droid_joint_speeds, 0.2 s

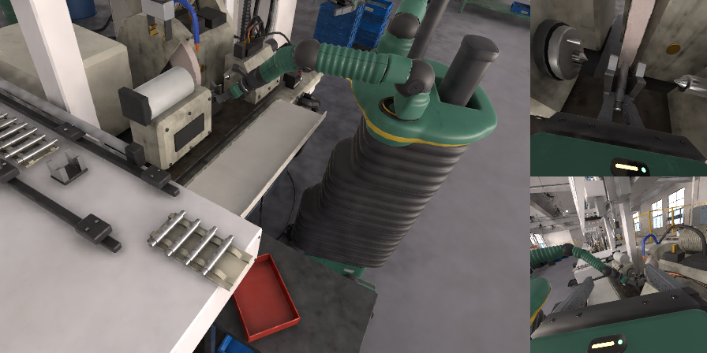R joints 105 53 45 103 39 85 46, 361 -412 1378, 61 79 -7, 80 -61 2, 110. L joints 1 86 43 71 44 -30 99, 710 -64 1043, 68 -21 -70, -29 -96 0, 19. Torso joints 925. Base. Camera 353 1183 1878, 6 -71 -70, -97 -21 12

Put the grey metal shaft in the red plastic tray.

[0.01, 0.00, 0.00, 0.01, 0.00, 0.00, 0.00, 0.00, 0.29, -0.39, 0.14, 0.81, -0.17, -0.32, 0.25, 1.00, 0.000, 0.000, 0.000, 0.00]
